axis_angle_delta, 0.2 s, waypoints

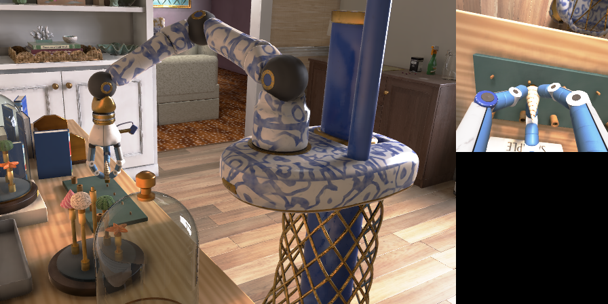R 406 -343 58, 1 0 -100, 34 94 0, 16, tips 0 -15 146, 15 9 146, -14 7 146. Base. Camera 731 856 547, -49 -81 -33, -86 51 4

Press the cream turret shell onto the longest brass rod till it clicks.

position: 2.3 6.6 4.1; rotation: 0.64 0.51 0.58 0.1; gripper: 0.1; thumb: 0.0 1.2 -0.6; index: -1.6 -0.9 -0.8; middle: 1.6 -0.9 -0.9
base: -0.1 0.0 0.0
